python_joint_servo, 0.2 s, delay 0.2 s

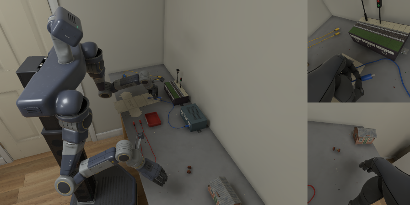R joints -67 -26 81 127 27 -85 32, 378 -283 125, 3 27 -96, 90 -42 -9, 96, tips 15 -12 123, 21 106 124, 4 106 125, -13 107 122, -28 104 102. L joints 75 25 -77 107 1 -97 85, 439 328 70, 17 -24 -95, -24 -95 20, 0, tips 16 -38 106, 19 -52 108, 7 -45 63, -10 -42 56, -22 -42 51. Torso joints 636. Base. Camera 355 -824 1020, 4 76 -65, 100 -7 -1
right.servo_j([-1.166, -0.452, 1.415, 2.221, 0.463, -1.479, 0.561])
right.gripper.move(0.096)
right.move_thumb(0.015, -0.012, 0.123)
right.move_index(0.021, 0.106, 0.124)
right.move_middle(0.004, 0.106, 0.125)
right.move_ring(-0.013, 0.107, 0.122)
right.move_little(-0.028, 0.104, 0.102)
left.servo_j([1.306, 0.432, -1.338, 1.870, 0.013, -1.693, 1.492])
left.gripper.move(0.000)
left.move_thumb(0.016, -0.038, 0.106)
left.move_index(0.019, -0.052, 0.108)
left.move_middle(0.007, -0.045, 0.063)
left.move_ring(-0.010, -0.042, 0.056)
left.move_little(-0.022, -0.042, 0.051)
torso.move(0.636)
base.move(0.000, 0.000, 0.000)

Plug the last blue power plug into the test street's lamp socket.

right.servo_j([-1.162, -0.453, 1.411, 2.220, 0.462, -1.477, 0.560])
left.servo_j([1.314, 0.480, -1.127, 1.668, 0.055, -1.685, 1.707])
left.move_thumb(0.018, -0.042, 0.104)
left.move_index(0.020, -0.047, 0.106)
left.move_middle(0.007, -0.044, 0.063)
left.move_ring(-0.010, -0.043, 0.055)
